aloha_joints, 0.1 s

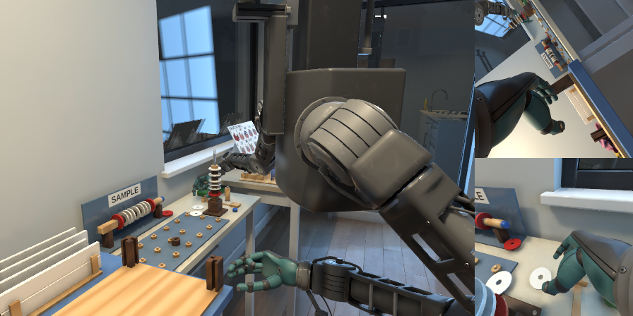R joints -11 48 57 42 83 -73 -39, 274 -788 51, 27 46 -84, 87 -50 0, 36, tips 15 11 125, 15 82 126, 6 44 74, -10 40 66. L joints -44 35 -57 125 -126 -45 21, 188 42 129, 97 23 -2, -23 97 -1, 45, tips 15 -17 124, 24 -77 126, 7 -77 125, -10 -40 66. Torso joints 371. Base. Camera 262 689 557, -11 -97 -22, -99 11 0
[-0.765, 0.606, -1.001, 2.182, -2.195, -0.785, 0.366, 0.47, 0.015, -0.017, 0.124, 0.024, -0.077, 0.126, 0.007, -0.077, 0.125, -0.010, -0.040, 0.066, -0.194, 0.845, 0.989, 0.741, 1.446, -1.279, -0.682, 0.38, 0.015, 0.011, 0.125, 0.015, 0.082, 0.126, 0.006, 0.044, 0.074, -0.010, 0.040, 0.066, 0.371, 0.000, 0.000, 0.000]

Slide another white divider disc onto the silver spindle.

[-0.765, 0.607, -1.001, 2.183, -2.195, -0.785, 0.366, 0.47, 0.015, -0.017, 0.124, 0.024, -0.077, 0.126, 0.007, -0.077, 0.125, -0.010, -0.040, 0.066, -0.201, 0.827, 0.990, 0.766, 1.443, -1.272, -0.672, 0.38, 0.015, 0.011, 0.125, 0.015, 0.082, 0.125, 0.006, 0.044, 0.074, -0.010, 0.040, 0.065, 0.371, 0.000, 0.000, 0.000]
